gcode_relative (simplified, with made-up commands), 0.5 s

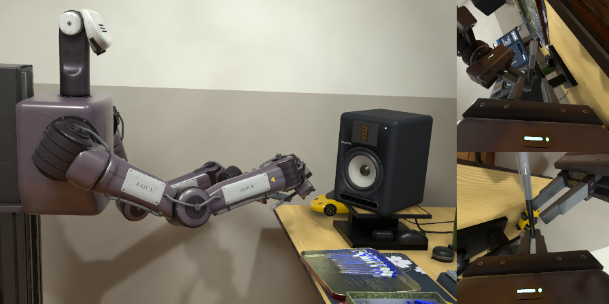R 689 218 145, 42 77 -47, -52 63 57, 9. L 642 234 120, 78 -62 -5, 32 46 -83, 36. Camera 312 -1287 570, 9 97 -21, 100 -9 4

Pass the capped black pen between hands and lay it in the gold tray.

T1 G91 G1 X-21.6 Y-68.2 Z-6.4 A-9.3 B-2.8 C12.7 S0.0
T2 G91 G1 X-24.2 Y18.8 Z1.6
